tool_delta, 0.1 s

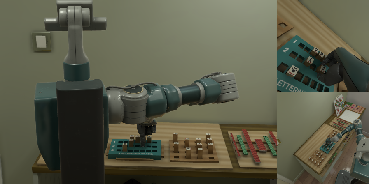R 21 781 1738, 1 100 -1, 5 1 100, 11, tips 15 29 124, 16 64 125, 6 45 62, -10 42 56, -22 42 51. Base. Camera 830, 0 31 95, 100 0 0

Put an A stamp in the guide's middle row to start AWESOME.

R500500497500500500501t500500500i499501500m500499506r501498505l500499503 B500500500
